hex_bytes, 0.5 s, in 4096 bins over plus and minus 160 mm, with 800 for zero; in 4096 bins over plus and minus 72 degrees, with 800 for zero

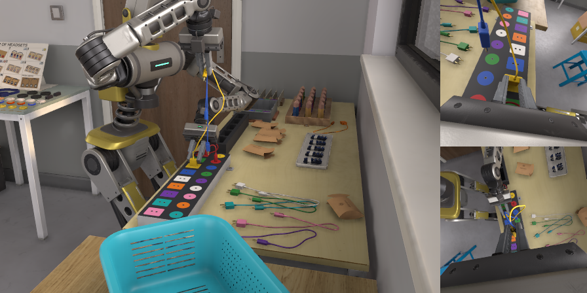R -41 213 1223, 10 94 33, 96 -1 -26, 11. L -83 511 1296, -21 63 -75, -96 0 27, 22. Base. Camera 1320, 0 34 94, 100 0 0

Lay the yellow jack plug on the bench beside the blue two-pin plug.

800800800800800800FFF8517FE7C3800800800FFF800800800
